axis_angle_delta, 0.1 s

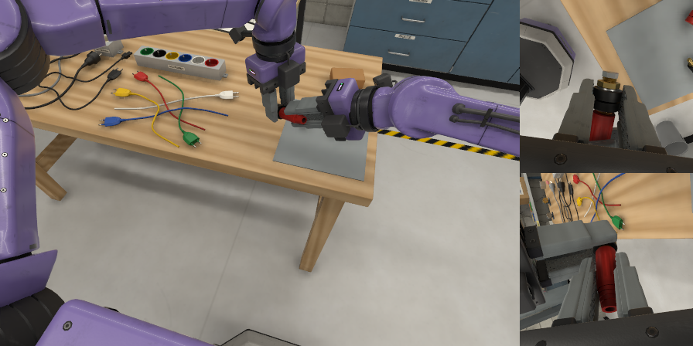R 528 66 203, 25 83 -50, 0 -52 -86, 21. L 550 104 186, 0 -12 -99, 78 -62 7, 27. Camera 120 20 577, 56 16 -81, 28 -96 0

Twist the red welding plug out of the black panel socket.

right position: 0.2 0.3 -0.1; rotation: 1.00 -0.05 0.00 0.5; gripper: 0.0
left position: 0.0 0.0 0.0; rotation: -0.15 -0.84 -0.52 0.1; gripper: 0.0
